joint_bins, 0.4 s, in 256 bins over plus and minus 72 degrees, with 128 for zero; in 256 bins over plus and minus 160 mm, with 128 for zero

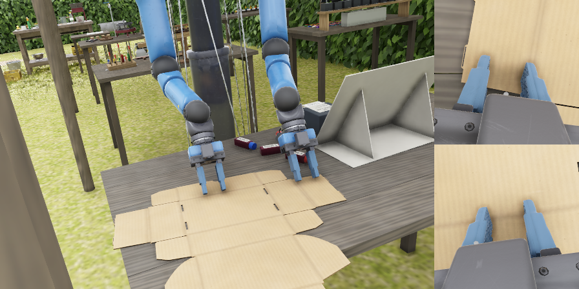R joints -10 4 78 -8 -46 13, 585 -151 21, 61 0 -79, 0 -100 0, 40. L joints -15 13 68 -11 -49 20, 617 105 21, 56 0 -83, 1 -100 0, 40. Torso joints 768. Base. Camera 1499 -285 536, -91 16 -39, 21 97 -11

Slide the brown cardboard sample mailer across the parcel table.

131 106 151 122 125 138 110 118 116 144 130 124 126 110 128 128 128 128
